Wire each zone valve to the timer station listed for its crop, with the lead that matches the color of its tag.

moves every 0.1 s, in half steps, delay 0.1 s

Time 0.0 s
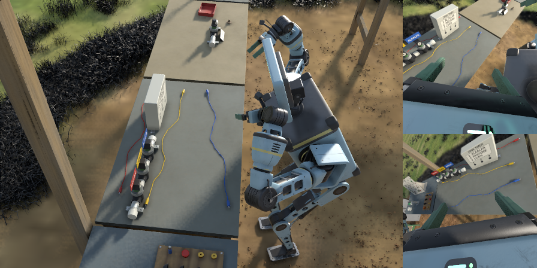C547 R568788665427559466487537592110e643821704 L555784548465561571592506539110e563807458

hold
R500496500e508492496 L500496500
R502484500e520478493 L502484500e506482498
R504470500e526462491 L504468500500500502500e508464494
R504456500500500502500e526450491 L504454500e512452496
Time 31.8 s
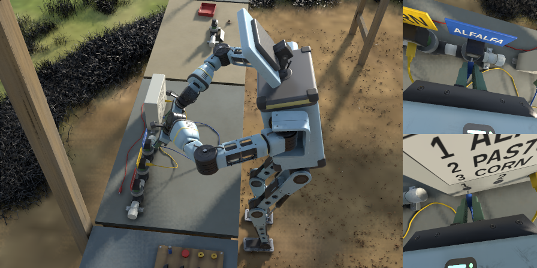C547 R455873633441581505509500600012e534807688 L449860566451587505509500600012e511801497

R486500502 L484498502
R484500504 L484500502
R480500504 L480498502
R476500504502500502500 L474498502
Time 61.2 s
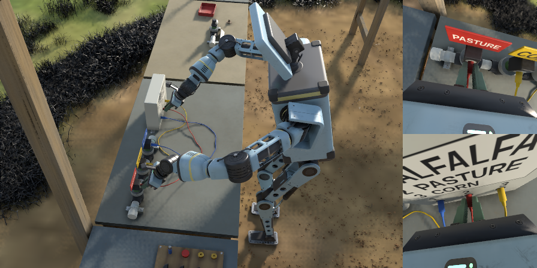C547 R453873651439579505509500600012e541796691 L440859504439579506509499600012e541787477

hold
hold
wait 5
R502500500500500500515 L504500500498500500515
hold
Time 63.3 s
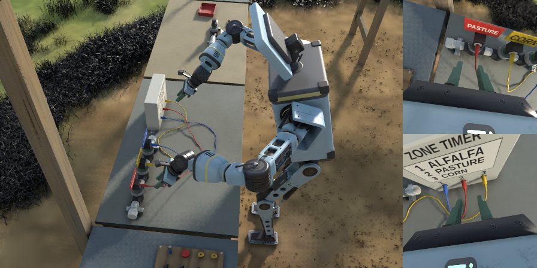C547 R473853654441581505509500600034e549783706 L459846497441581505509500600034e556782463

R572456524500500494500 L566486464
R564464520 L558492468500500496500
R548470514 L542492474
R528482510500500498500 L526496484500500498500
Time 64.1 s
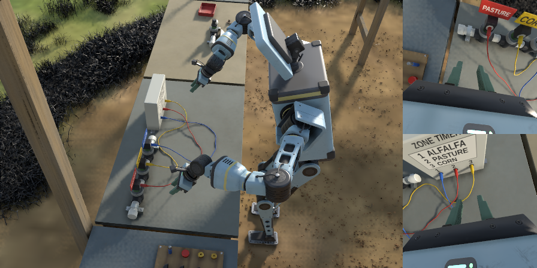C547 R490843660444583505509499600034e562776719 L475843489444583505509500600034e574784454

hold
hold
hold
hold
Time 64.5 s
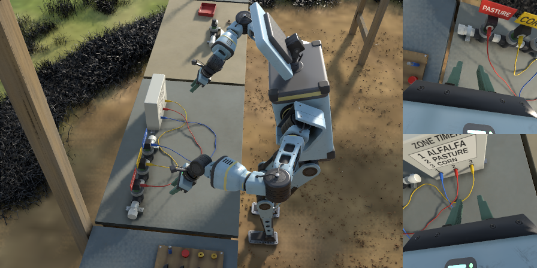C547 R490843660444583505509499600034e562776719 L475843489444583505509500600034e574784454

hold
hold
hold
hold
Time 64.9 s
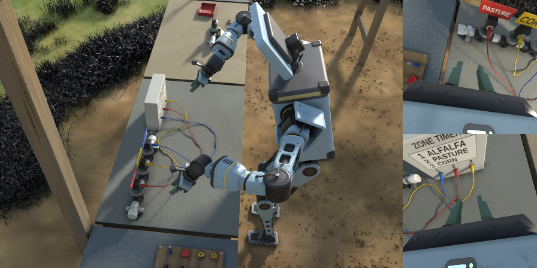C547 R490843660444583505509499600034e562776719 L475843489444583505509500600034e574784454

done
